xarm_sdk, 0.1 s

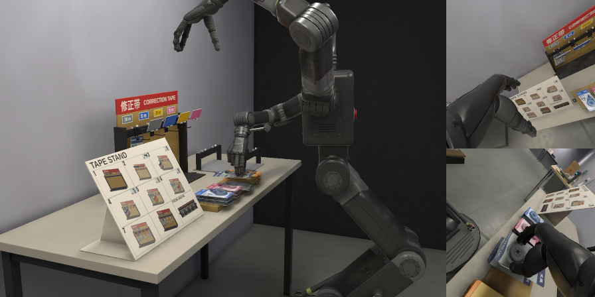R 333 -55 84, 1 0 -100, 0 100 0, 49, tips 16 13 124, 24 78 125, 7 77 125, -10 40 61, -21 40 55. L 369 365 567, 0 0 -100, -100 0 0, 96, tips 15 12 123, 21 -106 124, 4 -106 125, -13 -107 122, -28 -104 102. Base. Camera -78 1749 542, 26 -95 -19, -97 -26 -1
right.set_servo_cartesian([333.0, -55.2, 83.8, 179.9, 0.8, 180.0])
right.set_gripper_position(437)
right.move_thumb(15.6, 13.1, 124.5)
right.move_index(24.1, 77.7, 125.3)
right.move_middle(6.7, 77.3, 125.3)
right.move_ring(-9.8, 39.9, 61.0)
right.move_little(-20.8, 39.5, 55.1)
left.set_servo_cartesian([369.3, 364.8, 567.2, 179.9, -0.2, -90.0])
left.set_gripper_position(850)
left.move_thumb(15.0, 12.0, 123.1)
left.move_index(21.1, -105.6, 124.2)
left.move_middle(4.0, -106.2, 125.3)
left.move_ring(-12.6, -106.9, 121.5)
left.move_little(-28.2, -104.4, 102.2)
base.move(0.0, 0.0, 0.0)

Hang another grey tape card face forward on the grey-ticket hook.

right.set_servo_cartesian([353.1, -38.3, 114.4, 179.8, 7.0, 179.5])
right.set_gripper_position(306)
right.move_thumb(16.7, 38.8, 119.4)
right.move_index(22.7, 65.3, 123.5)
right.move_middle(6.3, 62.7, 121.4)
right.move_ring(-9.9, 40.1, 58.9)
right.move_little(-20.8, 39.5, 53.1)
left.set_servo_cartesian([369.3, 365.0, 567.3, 179.9, -0.2, -90.0])
base.move(0.1, 0.0, 0.0)
